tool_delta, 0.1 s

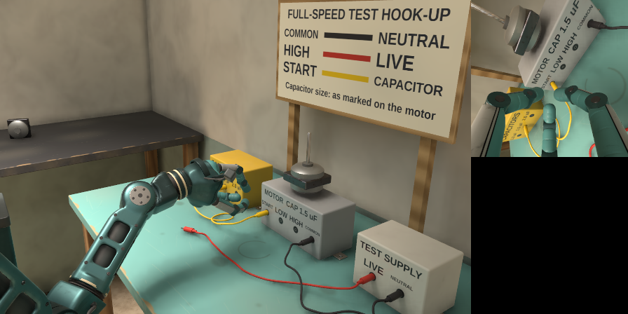R 11 386 874, 71 48 52, -42 88 -24, 17, tips 0 -18 151, 14 8 151, -14 8 151. Base. Camera 1341, 0 32 95, 100 0 0

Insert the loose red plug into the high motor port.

R489502497520482489483t500510496i488493494m512493494 B500500500
